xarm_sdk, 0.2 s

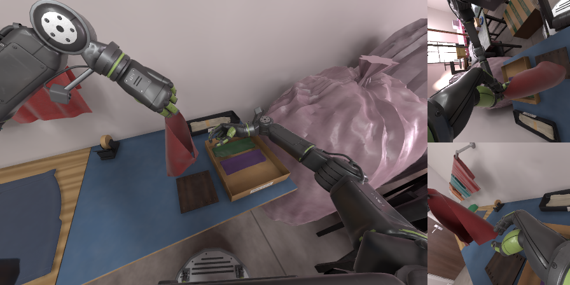R 514 -27 1001, -62 73 -28, 76 64 -1, 21, tips 15 29 125, 24 65 125, 7 64 125, -10 40 66, -21 39 59. L 449 104 1197, 56 -22 -80, 59 78 20, 0, tips 14 -43 124, 24 -51 126, 6 -51 125, -10 -43 56, -22 -42 51. Base. Head -3 46. Camera 105 -4 1424, 69 -4 -72, -5 -100 0
right.set_servo_cartesian([513.6, -27.0, 1000.6, -178.7, -73.8, 128.9])
right.set_gripper_position(185)
right.move_thumb(14.8, 28.7, 124.7)
right.move_index(23.7, 64.7, 125.1)
right.move_middle(6.5, 64.5, 125.5)
right.move_ring(-9.9, 40.4, 65.7)
right.move_little(-21.3, 39.3, 59.4)
left.set_servo_cartesian([449.4, 103.7, 1196.8, 165.9, 34.7, 134.8])
left.set_gripper_position(0)
left.move_thumb(14.0, -43.0, 124.1)
left.move_index(23.6, -50.9, 125.7)
left.move_middle(6.2, -51.3, 125.1)
left.move_ring(-10.1, -43.1, 55.8)
left.move_little(-21.8, -41.9, 50.8)
base.move(0.0, 0.0, 0.0)
head.move(-2.9, 46.1)

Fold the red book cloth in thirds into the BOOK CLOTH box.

right.set_servo_cartesian([511.8, -27.6, 1001.4, -178.7, -73.8, 128.9])
right.set_gripper_position(160)
right.move_thumb(14.8, 32.7, 123.6)
right.move_index(23.6, 64.8, 125.0)
right.move_middle(6.6, 63.5, 124.5)
right.move_ring(-10.0, 40.7, 66.0)
right.move_little(-21.4, 38.9, 59.8)
left.move_thumb(17.0, -57.5, 118.3)
left.move_index(21.3, -43.5, 122.2)
left.move_middle(5.5, -43.9, 121.4)
left.move_ring(-10.2, -43.4, 55.6)
left.move_little(-21.2, -41.0, 51.5)
base.move(-0.1, 0.2, 0.0)
head.move(-3.0, 46.1)
